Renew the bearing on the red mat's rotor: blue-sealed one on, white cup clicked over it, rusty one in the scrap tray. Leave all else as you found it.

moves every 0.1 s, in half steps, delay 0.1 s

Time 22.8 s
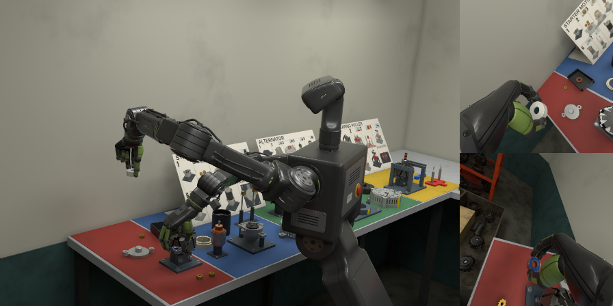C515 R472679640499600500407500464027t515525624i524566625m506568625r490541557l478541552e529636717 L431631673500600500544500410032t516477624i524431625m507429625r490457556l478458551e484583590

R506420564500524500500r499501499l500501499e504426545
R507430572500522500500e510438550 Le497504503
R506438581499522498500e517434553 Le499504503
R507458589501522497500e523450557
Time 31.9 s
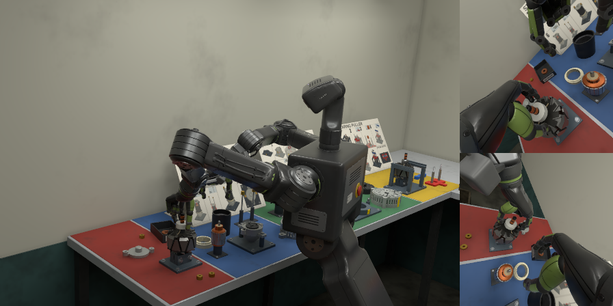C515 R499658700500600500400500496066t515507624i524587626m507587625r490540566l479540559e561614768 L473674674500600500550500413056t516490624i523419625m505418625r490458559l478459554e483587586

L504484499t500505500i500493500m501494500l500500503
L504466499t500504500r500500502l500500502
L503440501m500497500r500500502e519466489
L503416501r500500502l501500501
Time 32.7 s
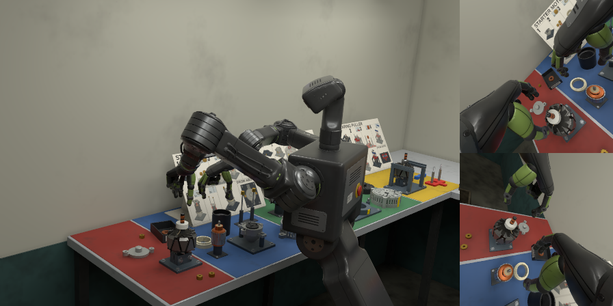C515 R499658700500600500400500496066t515507624i524587626m507587625r490540566l479540559e562614768 L473649674499600500550501413067t515495624i523412625m506412625r490460566l479460559e491575582

L503474501
hold
hold
hold
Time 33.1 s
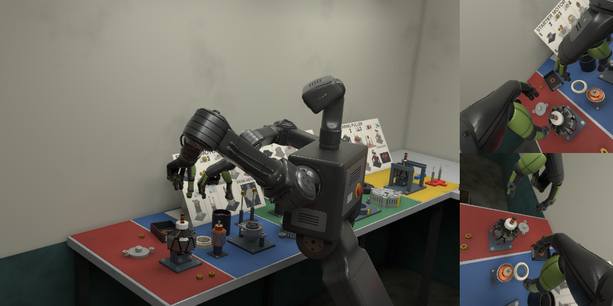C515 R499658700500600500400500496066t515507624i524587626m507587625r490540566l479540559e562614768 L473645674500600500550500413067t515495624i523412625m506412625r490460566l478461559e493573580

hold
L502498499
hold
hold
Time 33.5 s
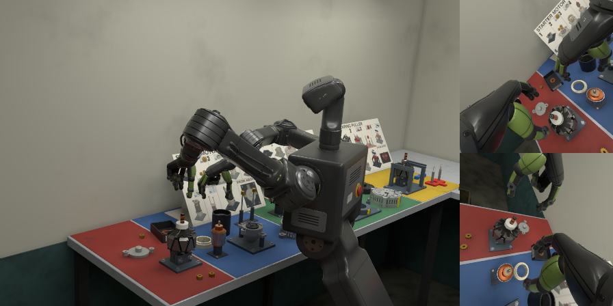C515 R499658700500600500400500496066t515507624i524587626m507587625r490540566l479540559e561614768 L473645674500600500550500413067t515495624i523412625m506412625r490460566l478461559e493573580

hold
hold
hold
hold
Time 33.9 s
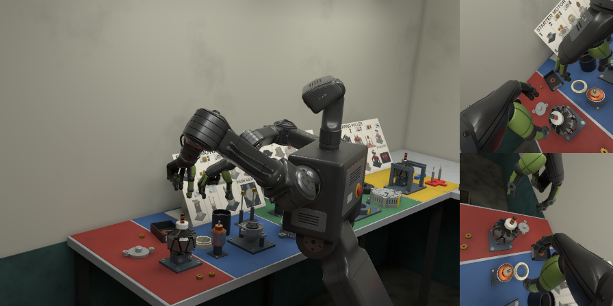C515 R499658700500600500400500496066t515507624i524587626m507587625r490540566l479540559e561614768 L473645674500600500550500413067t515495624i523412625m506412625r490460566l478461559e493573580

done
